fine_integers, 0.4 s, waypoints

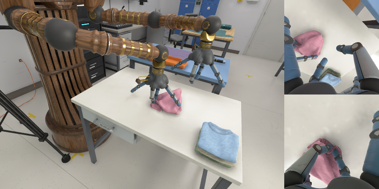R 744 69 720, 1 0 -100, -21 98 0, 3, tips 0 -10 179, 146 0 157, 0 12 180, -146 0 157. L 901 233 853, 0 0 -100, 4 100 0, 51, tips 0 35 179, 146 0 157, 0 -35 179, -146 0 157. Base. Camera 1063 -553 1231, -45 69 -57, 81 58 6
74423,6876,72016,-3266,31192,25,290,0,-1001,17944,14578,11,15747,24,1249,17953,-14626,10,15725,90080,23328,85287,-610,-31405,24,5088,0,3527,17881,14613,12,15711,-5,-3521,17862,-14632,2,15722,0,0,0

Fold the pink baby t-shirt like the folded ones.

74395,6800,71891,-3217,31231,-9,0,0,297,17347,14279,11,15947,35,-537,17044,-14326,10,16025,90116,23349,85291,-610,-31402,25,5051,0,3509,17867,14621,13,15702,-5,-3530,17855,-14672,2,15746,-3,-3,3
